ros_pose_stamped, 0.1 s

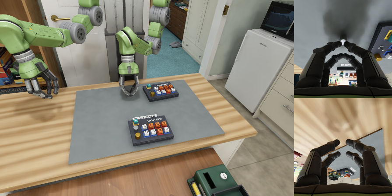R 506 -373 111, 11 22 -97, -89 46 1, 14, tips 18 -15 146, 18 15 147, -18 15 146, -18 -15 146. L 455 -36 46, 31 0 -95, 0 100 0, 4, tips 18 9 147, 18 -11 147, -18 -5 147, -18 6 147. Base. Camera 1118 -107 546, -76 18 -63, 20 98 4
right_pose: {position: {x: 0.5057, y: -0.3734, z: 0.1114}, orientation: {x: -0.514, y: 0.848, z: 0.067, w: 0.105}}
right_gripper: {position: 0.0135}
right_thumb: {thumb_x: 0.0184, thumb_y: -0.0148, thumb_z: 0.1460}
right_index: {index_x: 0.0184, index_y: 0.0147, index_z: 0.1467}
right_middle: {middle_x: -0.0184, middle_y: 0.0153, middle_z: 0.1462}
right_ring: {ring_x: -0.0184, ring_y: -0.0149, ring_z: 0.1462}
left_pose: {position: {x: 0.4554, y: -0.0355, z: 0.0456}, orientation: {x: -0.001, y: 0.988, z: 0.001, w: 0.156}}
left_gripper: {position: 0.0036}
left_thumb: {thumb_x: 0.0182, thumb_y: 0.0087, thumb_z: 0.1471}
left_index: {index_x: 0.0184, index_y: -0.0109, index_z: 0.1470}
left_middle: {middle_x: -0.0184, middle_y: -0.0046, middle_z: 0.1466}
left_ring: {ring_x: -0.0184, ring_y: 0.0065, ring_z: 0.1466}
base: {forward: 0.0000, left: 0.0000, turn_left: 0.000}

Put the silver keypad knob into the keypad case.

right_pose: {position: {x: 0.5057, y: -0.3736, z: 0.1113}, orientation: {x: -0.514, y: 0.848, z: 0.067, w: 0.105}}
right_gripper: {position: 0.0134}
right_index: {index_x: 0.0184, index_y: 0.0146, index_z: 0.1467}
right_middle: {middle_x: -0.0184, middle_y: 0.0152, middle_z: 0.1463}
right_ring: {ring_x: -0.0184, ring_y: -0.0156, ring_z: 0.1463}
left_pose: {position: {x: 0.4555, y: -0.0335, z: 0.0559}, orientation: {x: -0.001, y: 0.988, z: 0.001, w: 0.156}}
left_gripper: {position: 0.0000}
left_thumb: {thumb_x: 0.0182, thumb_y: -0.0063, thumb_z: 0.1391}
left_index: {index_x: 0.0184, index_y: 0.0121, index_z: 0.1361}
left_middle: {middle_x: -0.0184, middle_y: 0.0154, middle_z: 0.1356}
left_ring: {ring_x: -0.0184, ring_y: -0.0135, ring_z: 0.1356}
base: {forward: 0.0001, left: 0.0001, turn_left: 0.000}
